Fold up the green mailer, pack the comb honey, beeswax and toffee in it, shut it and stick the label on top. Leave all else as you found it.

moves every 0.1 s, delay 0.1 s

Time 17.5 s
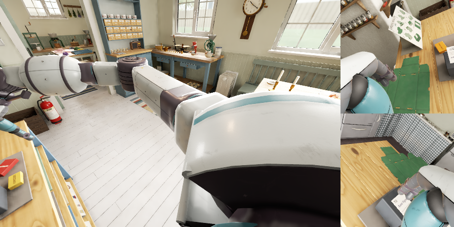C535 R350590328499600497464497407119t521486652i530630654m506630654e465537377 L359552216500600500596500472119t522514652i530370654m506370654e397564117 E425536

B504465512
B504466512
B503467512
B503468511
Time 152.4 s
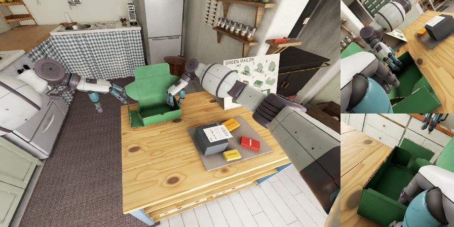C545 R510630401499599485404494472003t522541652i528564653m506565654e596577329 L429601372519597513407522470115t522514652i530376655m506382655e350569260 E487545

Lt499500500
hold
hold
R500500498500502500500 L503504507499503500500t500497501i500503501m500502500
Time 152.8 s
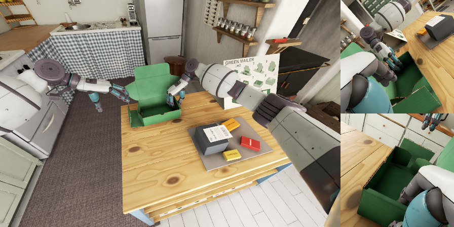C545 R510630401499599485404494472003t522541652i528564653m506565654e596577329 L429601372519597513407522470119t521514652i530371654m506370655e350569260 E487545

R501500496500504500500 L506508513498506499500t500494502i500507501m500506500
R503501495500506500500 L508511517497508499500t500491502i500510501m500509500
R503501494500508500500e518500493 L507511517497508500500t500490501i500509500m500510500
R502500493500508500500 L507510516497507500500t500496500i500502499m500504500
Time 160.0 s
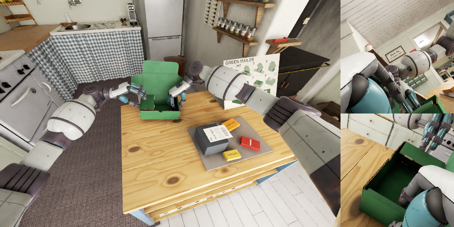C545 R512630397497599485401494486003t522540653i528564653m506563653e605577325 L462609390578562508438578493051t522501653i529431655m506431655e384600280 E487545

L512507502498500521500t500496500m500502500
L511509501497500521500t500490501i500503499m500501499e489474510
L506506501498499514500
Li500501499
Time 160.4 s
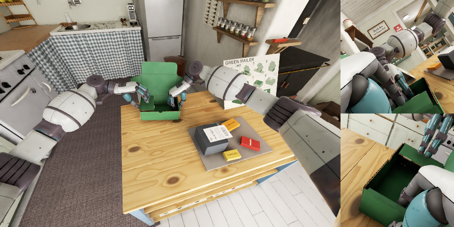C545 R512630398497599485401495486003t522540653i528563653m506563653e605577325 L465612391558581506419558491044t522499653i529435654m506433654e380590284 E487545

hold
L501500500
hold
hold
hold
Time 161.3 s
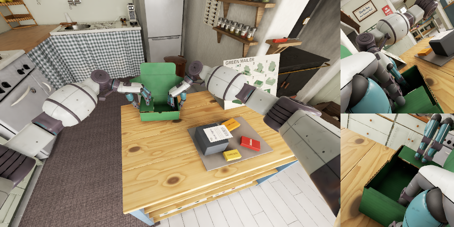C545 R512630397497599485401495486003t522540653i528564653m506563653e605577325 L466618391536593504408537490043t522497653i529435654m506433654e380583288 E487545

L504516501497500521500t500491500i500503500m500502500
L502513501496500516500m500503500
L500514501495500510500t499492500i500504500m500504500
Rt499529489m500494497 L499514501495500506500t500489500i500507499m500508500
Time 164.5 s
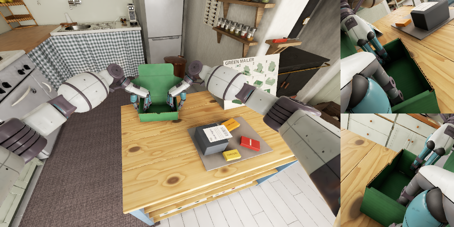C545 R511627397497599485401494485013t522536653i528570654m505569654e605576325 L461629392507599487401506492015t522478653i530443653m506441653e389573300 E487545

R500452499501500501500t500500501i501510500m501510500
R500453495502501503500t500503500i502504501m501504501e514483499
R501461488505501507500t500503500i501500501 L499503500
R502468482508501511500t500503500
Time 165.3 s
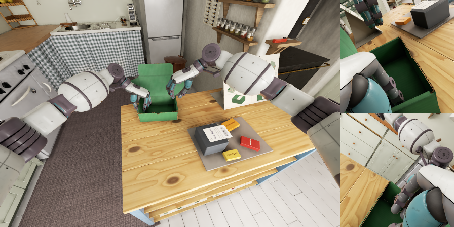C545 R511597387475597506404476486018t522538653i530578654m506577654e626572313 L461629393506599487401505491015t522478653i530443653m508442653e389573300 E487545

R501489487506501509500
hold
hold
Lt500467491i498516492m499508496
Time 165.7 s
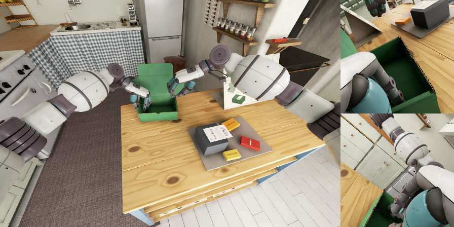C545 R511594383468594512406469485018t522539653i530578654m506577654e631572309 L461628393506599487401505491015t522478653i530443653m508442653e389573300 E487545

hold
hold
Rt500480500i500484494m500484492 Lt500467492m500507497
Rt501470501i501483494m501484492
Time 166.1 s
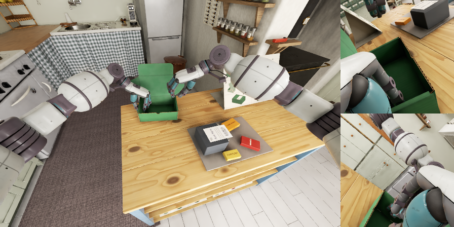C545 R511594383468594511406469485018t522535654i530574653m506574653e631572309 L461628393506599487400505492016t522478653i530444653m506441653e389573300 E487545

Rt501469501i501484494m501485492
Rt501481500i499485492m501486490
Rt500487500i498485492m500487490
Rt499490499i499488492m500487489
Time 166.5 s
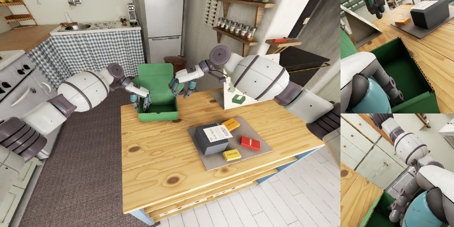C545 R511594383468594511406469485028t523504654i529551643m507552640e631572309 L461628393506599487400505492016t521478653i530444653m505441654e389573300 E487545

Rt499491499i499493493m500488488
Rt499493499m500489488
Ri500497495m501490487
Rt500498500i500497495m501492488 Lt499467492i498515493m502507497
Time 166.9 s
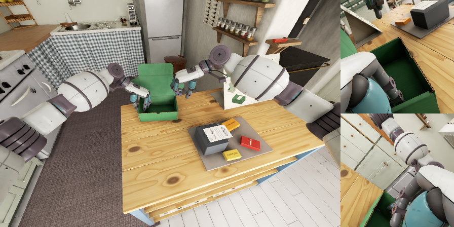C545 R511594383468594511406469485027t521494653i528544636m507540626e631572309 L461628393506599487400505492016t521478653i530444653m505441654e389573300 E487545

Ri500497495m500495490
Ri499498495m500497492
R496501500i499498495m500499494 Li498513494m500507496
R479507499500499501500i500498495m500500494
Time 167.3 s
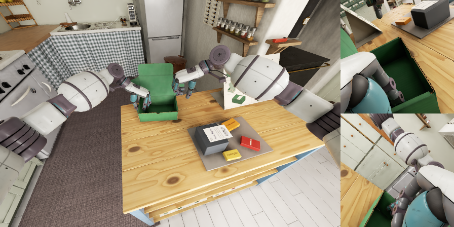C545 R510594383468594511406469485023t522493653i528540628m508533613e631572309 L461628393506599487401505491015t521478653i530444653m506441654e389573300 E487545

R461514499500497501500i500498495m500501495 Li498514493
R451519498501497501500i500499495m500501495 Li500518491m501507497
R450518498501498502500i500499495m500501495e469514516
R451519498501498502500i500499495m500501495e469513514 Li498514493
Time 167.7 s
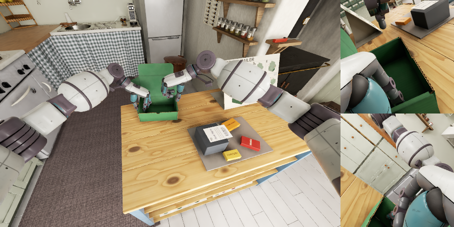C545 R492601383465593510407467482022t522493653i528538622m508534606e619578316 L461628393506599487401505491016t521478653i530444653m506441654e389573300 E487545

R453520498501498502500i500499495m500501495e468514513
R454525497i500499495m500502495e469516511
R457530497i500500495m500502495e470517508 L500503500499501500500t499467492i497511495
R458531497i500500495m500502496e469517507
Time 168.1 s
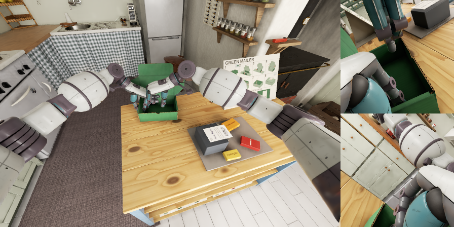C545 R472611382464593510408466479023t522493653i528537615m508536599e605584321 L461628393506599487401505491016t521478653i530443653m506441654e389573300 E487545

R462530498i500500495m500502495e471515505 Li498514493
R476520499i500500495m500502496 Li501521490
R492508500i500500495m500502496
Ri500500495m500503496 L500503499i499516492
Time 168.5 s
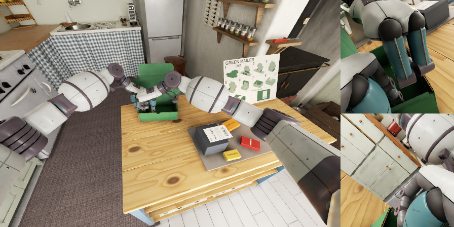C545 R462619382464593510408466479024t522493653i528537609m508539593e597589323 L461629393506599486400505492015t520478653i530444652m506441654e390573300 E487545

Ri500501495m500503496 Li499514493
Ri500501495m500503496
Ri500501496m500503496
Ri500501496m500503496 Li499517492
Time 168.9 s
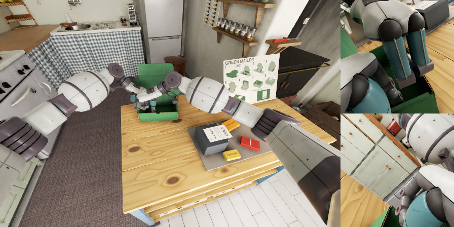C545 R462619382463592511408466480027t522493653i528538602m508543588e597589323 L461629393506599486400505492016t520478653i529443653m506441654e389573300 E487545

R500500500i500501496m500503496
Ri500501496m500503497
Ri500502496m500503497 Li498513494
Ri500502496m500503497
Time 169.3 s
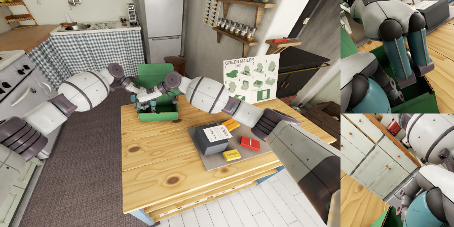C545 R462619382463592511408466480030t522493653i528540597m508547583e597589323 L461629393506599486400505492015t520478653i531444653m506441654e389573300 E487545

Ri500502496m500503497 Li498511494
Ri501502496 Li497510495
Ri501502496 Li497509496
Ri501502496
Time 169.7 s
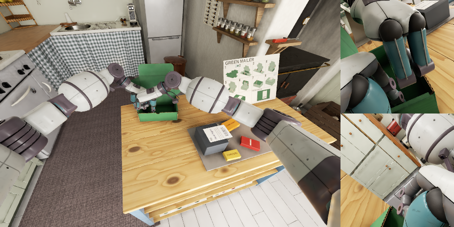C545 R462619382463592511408466480032t522493653i529543591m508550580e597589323 L461629393506599486400505492016t519477653i529443653m506440654e389573300 E487545

Ri500502496 Li499516492
Ri500502496
Ri500503497 Li498515493
Ri500503497
R497504500i500503497
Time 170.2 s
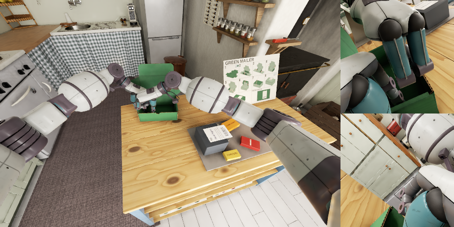C545 R462619382463592511408466480034t522493653i529547586m508550580e597589323 L461629393506599486400505492015t519477653i531443653m506440654e389573300 E487545

R492511500i501503497 Li498513494
R490518500i501503497
R492520500i501503497
R495518500i500502497
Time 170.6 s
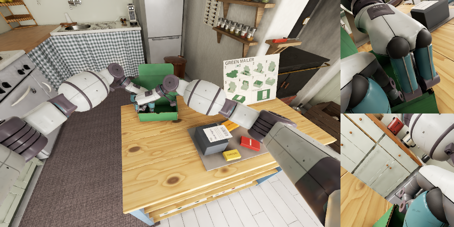C545 R459624382464593510408466480036t522493653i530550582m508550580e595591323 L461629393506599486400505492015t519477653i530443653m506440654e389573300 E487545

R498514501
R499511502
R500511502
R499515502t500500499
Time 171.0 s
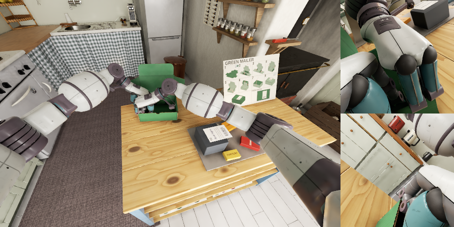C545 R458628382464593511408467480036t522494654i530552580m508550580e593593323 L461629393506599486400505492015t519477653i530443653m506440654e389573301 E487545

R499518502t504501499i500501500
R499520502t504502499m500501500
Rt503493498
Rt503496499i501500502
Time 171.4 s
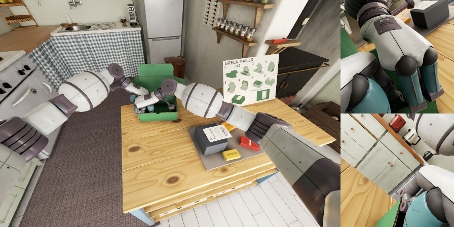C545 R458629383465593512408467479039t523492652i530553579m507551580e592594323 L460629393506599487400505492015t519477653i530443653m506440654e389573301 E487545

Rt503499500m500499500
Rt504501500i500499503m501498501
R500516502e500505497
R501509502e503503498
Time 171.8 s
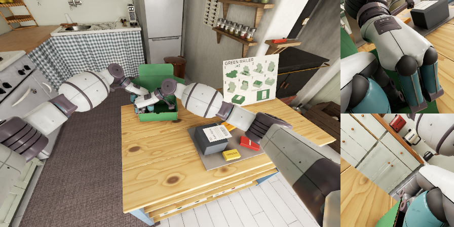C545 R458628383465593512408468479038t523492652i530552580m508550580e592593323 L460629393506599487400505492015t519477653i530443653m506440654e389573301 E487545

R502501501t501502501i499501499m499500499e503501499 Lt502468492i498514494m501508496
R503494500t505501501m498501499e504499499
R503487500t505500501i499501496m498502498e505495500 L499502501500501497500
R503482500t499500500i500500499m500501500 L497501502501501492500i497511495m501509495
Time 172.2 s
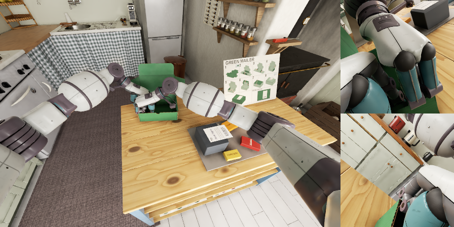C545 R459626382464593511408466480037t527494653i529553579m507550579e595592322 L461628393508599486401507492015t520477653i532443653m506440654e389573300 E487545

R502485500t494501500 L495500502501501487500
R501492500t493501500i501499502m501499501 L494500501501500485500t502468492i497513494
L494501501501499487500t502470492i499518491m500512493
Rt498500500 L495501500500499491500
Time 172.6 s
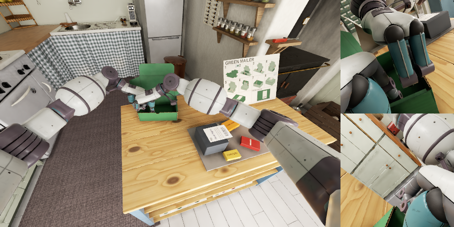C545 R460622382464593511408466480036t521495653i530552580m507550580e596590323 L460628393525596488403524492015t520475652i531441654m506439655e389579297 E487545

L497502500500499495500i497515493
Lt503471493i498516492m502509495
hold
Li496513495
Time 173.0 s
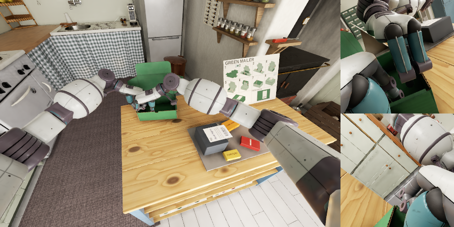C545 R460621382463592511408466480036t520494653i530552580m508550580e595590323 L459628394529595488404528491015t519475652i532441654m504439655e388580296 E487545

Rt500501500 Li497516493
L499502500i499520491m502511494
Lt504474493i499522489m502513493
Lt501490502i499492502m502504496
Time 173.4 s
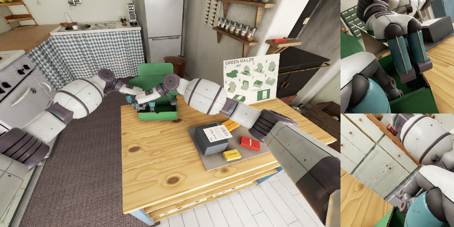C545 R460622382463592511408466480035t520495653i530552580m507550580e595590323 L459628394529595488404528491015t519474652i530440654m504438656e388580296 E487545

Lt501490502i498492502
Li498492502
Lt499493500i497492501m502508495
Lt498493500i499492501m501508495
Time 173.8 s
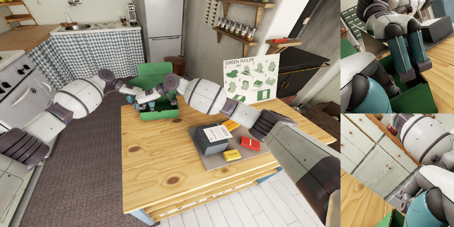C545 R460622382463592511408466480035t520495653i530552580m507550580e595590323 L459628394529595488404528491018t520471655i528431656m506434655e388580296 E487545

Lt496493500m501507496
hold
hold
hold
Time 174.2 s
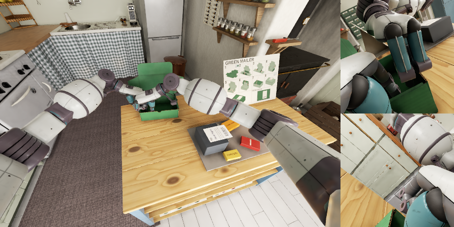C545 R460622382463592511408466480036t520495653i530552580m507550580e595590323 L459628394529595488404528491022t519471656i528424657m507434655e388580296 E487545

hold
R505496502500499500500 Lt503479496i502513497m499502499
R509491503500498500500 L500502501t505466491i501521493m499506497
R512488505500497500500 L501504504500497500500t506456485i500527489m500512493
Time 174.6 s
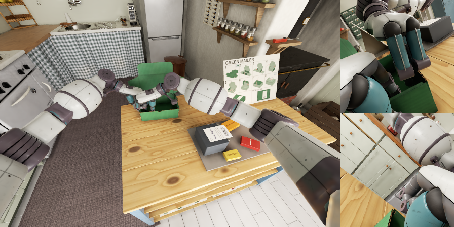C545 R462620382463592510408466478035t520495653i530552580m508550580e596589323 L459628394529595488405528491016t520467656i529430656m506431656e388580296 E487545

R512489505500497500500 L501506507500494501500t505455483i499526488m501517491
R512490505499497500500 L501508505499495502500e498498500
R510491505499497500500 L500509503499498502500
R506495504 L500509501i498524489
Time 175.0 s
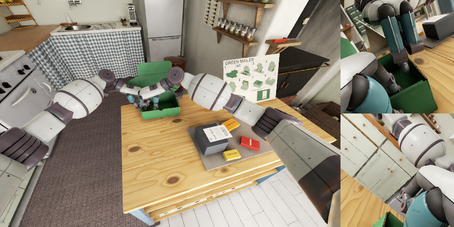C545 R466615384463592508410466474035t520495653i530552580m508550580e598588324 L459628396528596489405526486014t522466655i533431656m509431655e388579297 E487545

hold
R500501501 L499509500500500500500
L499509501
Lt503456483i504525489
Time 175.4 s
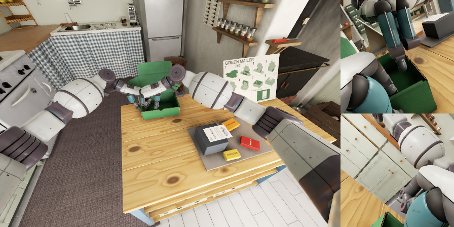C545 R467614384463592508410466474036t520495653i530552580m508550580e598587324 L459628396527596490404526486014t521466655i525431655m508431655e388579297 E487545

hold
hold
Lt500457484i499525489
hold
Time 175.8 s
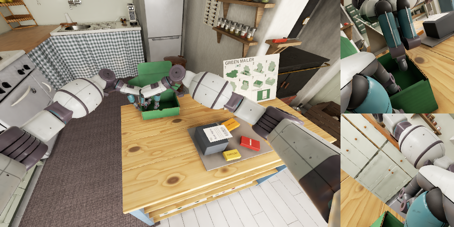C545 R467614384463592508410466474035t520495653i530552580m507550580e598587324 L459628396527596490404526485014t523466655i531431656m509431655e388579297 E487545

hold
R499501502
hold
R500501502
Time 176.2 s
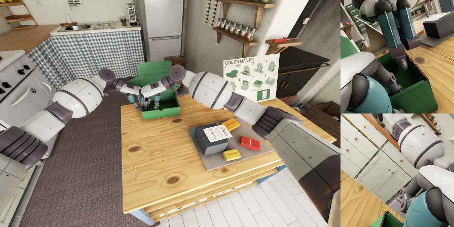C545 R467614384463592508410466474035t520495653i530552580m508550580e598587324 L459628396527596490405526485014t522466655i533431656m509431655e387579297 E487545

hold
hold
hold
R521502507500499500500e513496496 L501505502499497500500t499477494i497512495m499509496
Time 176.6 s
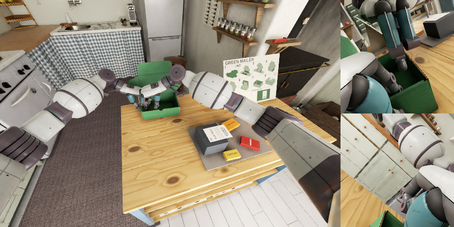C545 R467614384463592508410466474036t520495653i530552580m508550580e598587324 L459628396527596490405526485014t522466655i533431656m509431655e387579297 E487545

R544502512500498500500e525495491 L502503504499494500500t500501500i500501500m500501500
R556502516500498500500e530495488 L502503503500495501500i500499500m500499500
R555503514500497500500e526496488 L502504502500499502500i501499500
R554503514500497500500e524495489 L501505501499501506500t500499500
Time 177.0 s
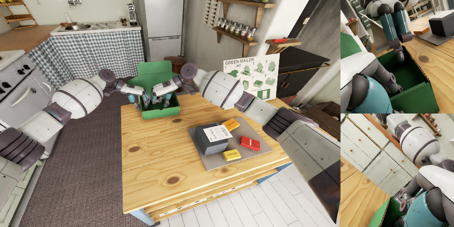C545 R484615388462592507410466472035t520495653i530552580m508550580e606586320 L459628397526596491405524479019t522469656i533430656m509430656e386579296 E487545

R554503515500497500500e522494490 L501505501498501509500i500499500m500499500
R553510513e520496490 L502505500498502512500t500503499i500495499m501496499
R549517512499498499500t503496499 L501504500498502512500t499502498i500488499m499492498
R539531510t507487498 L498507500497501513500i499492496m499492497
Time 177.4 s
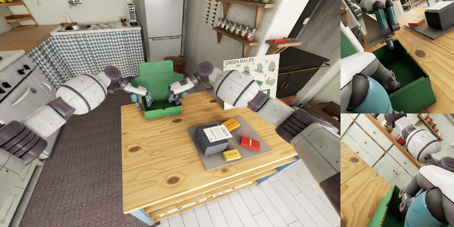C545 R508617394461592506412465467014t514516655i530552580m508550580e617584315 L461630397512599488402509482036t522470655i534414657m510415658e389574300 E487545

R525542508t506479498 L496509502497501513500i497498496m497498496
R516542506t503469499 L497510503497501513500t500498499i496503496m497503496
R512539507t502464499 L498512505496501514500i496507498m497506497
R500504507498500501500 L501506507500500497500t500497500i496511498m497509498
